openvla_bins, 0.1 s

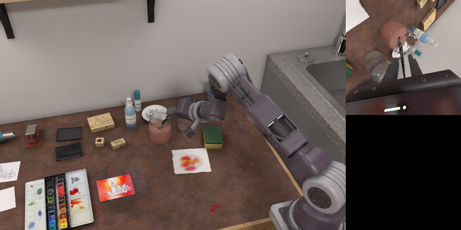R 3 -6 1313, -51 2 86, -81 -36 -47, 28. Camera 973, 0 -76 -65

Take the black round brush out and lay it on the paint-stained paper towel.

130 129 123 128 128 128 84
